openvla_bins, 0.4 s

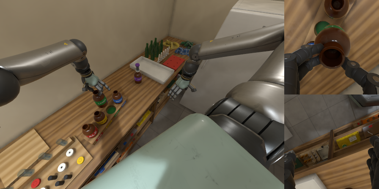R 267 -14 712, 1 61 79, -85 42 -31, 126, tips 0 -75 145, 23 74 147, 0 74 147, -23 74 147. L -310 -23 667, 0 61 79, -100 -3 3, 28, tips 0 23 144, 23 -22 146, 0 -22 146, -23 -78 145. Base. Camera 1653, 0 -61 -79

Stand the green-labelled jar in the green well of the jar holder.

128 128 128 128 128 128 255 128 128 128 128 128 128 128 128 128 128 128 128 156 155 168 128 128 130 27 128 128 128 128 128 128 128 128 128 128 128 128 128 128 128
